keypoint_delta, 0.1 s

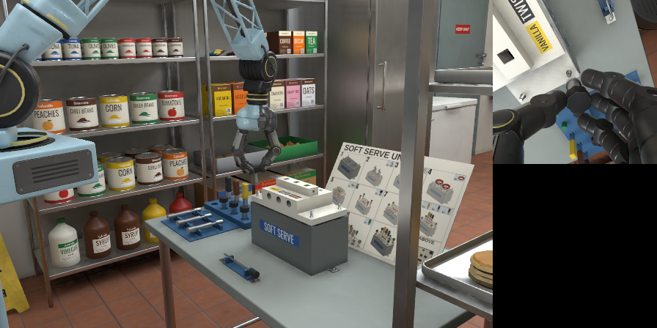R 15 294 1204, -6 100 0, -100 -6 -7, 26, tips 0 -21 175, 30 15 176, 0 28 179, -30 14 176. Base. Camera 527, -1 23 97, 100 3 0

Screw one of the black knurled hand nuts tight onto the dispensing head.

R505497492486499498516501499t500508498i500500500m500486496r500500500 B500500500
